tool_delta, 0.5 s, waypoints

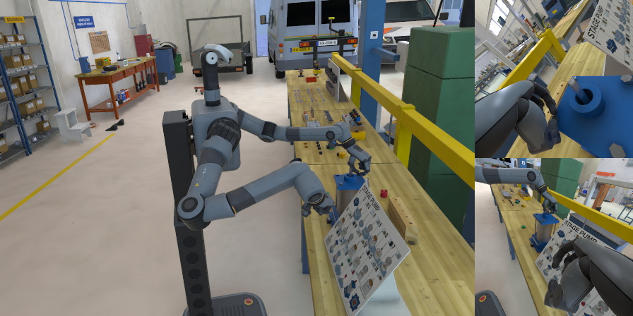R 212 650 1044, -22 91 35, 84 -1 55, 11, tips 17 28 107, 26 65 108, 6 44 75, -13 40 67. L 505 710 1432, 5 100 -4, -73 6 68, 0, tips 16 -33 107, 25 -56 108, 6 -44 71, -13 -41 63. Base. Camera 933, -3 38 92, 100 7 0

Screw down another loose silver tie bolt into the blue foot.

R499500500500500500501t501500500i500500500m500500500r500500500 L500500499500503546504t500504500i500497501m500500502r500500502 B500500500
